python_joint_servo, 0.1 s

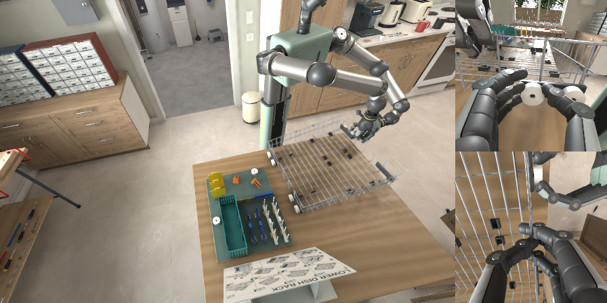R joints 104 1 -115 79 -60 17 95, 559 71 165, 3 13 -99, 23 97 13, 0, tips 0 3 140, 23 -8 139, 0 11 149, -23 -10 140. L joints 46 46 -65 72 -63 56 97, 483 126 114, -19 -97 -15, -98 19 -1, 24, tips 0 25 145, 23 -14 145, 0 -17 146, -23 -18 146. Torso joints 837. Base. Camera 965 -869 1014, -62 23 -75, 45 89 -10
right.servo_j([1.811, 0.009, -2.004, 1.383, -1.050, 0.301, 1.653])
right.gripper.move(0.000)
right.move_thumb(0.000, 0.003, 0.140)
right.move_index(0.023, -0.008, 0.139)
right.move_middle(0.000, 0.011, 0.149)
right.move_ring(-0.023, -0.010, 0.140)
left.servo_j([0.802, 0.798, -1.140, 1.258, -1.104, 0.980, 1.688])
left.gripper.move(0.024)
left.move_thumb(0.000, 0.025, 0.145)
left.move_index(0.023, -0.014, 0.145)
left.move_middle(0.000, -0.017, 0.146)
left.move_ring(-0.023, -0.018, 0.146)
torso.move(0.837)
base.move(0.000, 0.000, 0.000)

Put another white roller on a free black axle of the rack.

right.servo_j([1.815, 0.011, -2.001, 1.387, -1.053, 0.303, 1.657])
right.move_thumb(0.000, 0.028, 0.119)
right.move_index(0.023, -0.012, 0.137)
right.move_middle(0.000, -0.017, 0.134)
right.move_ring(-0.023, -0.018, 0.135)
left.servo_j([0.799, 0.798, -1.136, 1.263, -1.102, 0.977, 1.691])
left.gripper.move(0.009)
left.move_thumb(0.000, 0.023, 0.145)
left.move_index(0.023, -0.013, 0.145)
left.move_middle(0.000, -0.015, 0.146)
left.move_ring(-0.023, -0.016, 0.146)
